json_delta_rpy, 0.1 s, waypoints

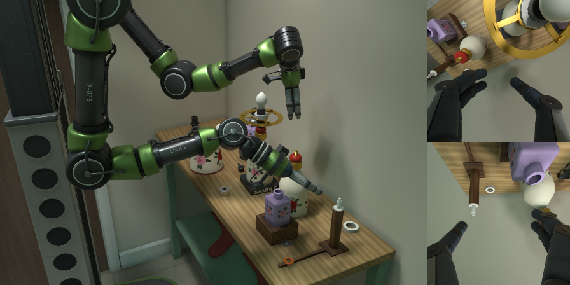R 530 -256 212, 73 19 -66, -26 97 0, 108, tips 0 -63 146, 12 62 147, -12 62 147. L 617 -11 302, 12 -7 -99, 37 93 -2, 38, tips 0 28 146, 12 -27 147, -12 -27 147. Base. Camera 90 -1108 792, 21 87 -44, 97 -25 -3

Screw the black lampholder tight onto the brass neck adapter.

{"right": {"position": {"x": -0.7, "y": 23.3, "z": -6.4}, "rotation": {"roll": -0.3, "pitch": 0.9, "yaw": 0.3}, "grip": 0.86, "thumb": {"thumb_x": 0.0, "thumb_y": -0.8, "thumb_z": -0.4}, "index": {"index_x": 0.0, "index_y": -0.1, "index_z": -0.1}, "middle": {"middle_x": 0.0, "middle_y": 0.2, "middle_z": -0.1}}, "left": {"position": {"x": 13.2, "y": 96.4, "z": 15.2}, "rotation": {"roll": -1.5, "pitch": -4.6, "yaw": 10.2}, "grip": 0.30, "thumb": {"thumb_x": 0.0, "thumb_y": -0.1, "thumb_z": 0.0}, "index": {"index_x": 0.0, "index_y": 0.2, "index_z": -0.1}, "middle": {"middle_x": 0.0, "middle_y": -0.1, "middle_z": -0.1}}, "base": {"forward": -0.3, "left": 0.1, "turn_left": 0.0}}
